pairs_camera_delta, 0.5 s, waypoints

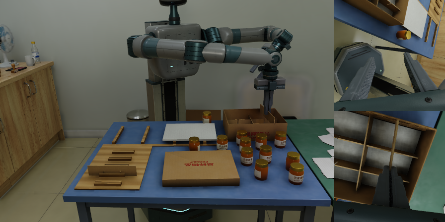R 480 4 1368, 5 94 35, 100 -5 1, 2. L 487 -202 1569, -62 79 -2, -67 -54 -51, 58. Base. Camera 603, -5 -94 -35

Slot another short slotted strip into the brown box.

R: position x=+2 y=+30 z=+12 rotation rx=+0.3 ry=+5.1 rz=+2.0 grip=-2 | L: position x=+0 y=+0 z=+0 | base forward=+0 left=+0 turn_left=+0.0
